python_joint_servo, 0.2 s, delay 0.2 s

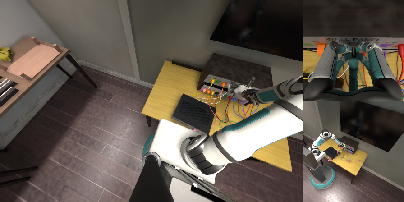R joints 32 32 116 107 23 10, 630 -247 951, 69 1 -72, -58 -59 -56, 21, tips 0 -22 147, 21 -7 147, 7 10 144, 12 -17 93, -11 -4 143. Torso joints 714. Base. Camera -3 208 1637, 39 16 -91, 37 -93 0
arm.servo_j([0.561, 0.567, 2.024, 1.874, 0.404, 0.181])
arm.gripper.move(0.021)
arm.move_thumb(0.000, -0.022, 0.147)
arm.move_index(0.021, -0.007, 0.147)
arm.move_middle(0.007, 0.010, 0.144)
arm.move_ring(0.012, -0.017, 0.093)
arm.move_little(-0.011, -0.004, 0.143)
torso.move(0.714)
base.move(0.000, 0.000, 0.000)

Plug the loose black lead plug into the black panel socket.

arm.servo_j([0.555, 0.572, 2.007, 1.860, 0.399, 0.202])
arm.gripper.move(0.006)
arm.move_middle(-0.003, -0.002, 0.134)
arm.move_ring(0.012, -0.017, 0.094)
arm.move_little(0.004, 0.003, 0.134)
